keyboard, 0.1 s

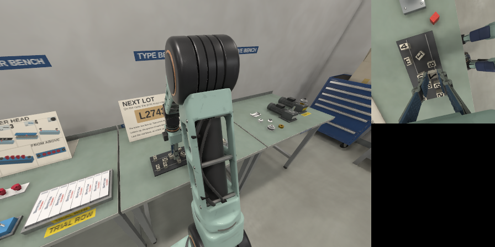R -61 542 469, 0 100 1, 41 1 -91, 27. Base. Camera 634, 0 58 82, 100 0 0

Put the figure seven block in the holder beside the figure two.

> d21 r1 w9 x9
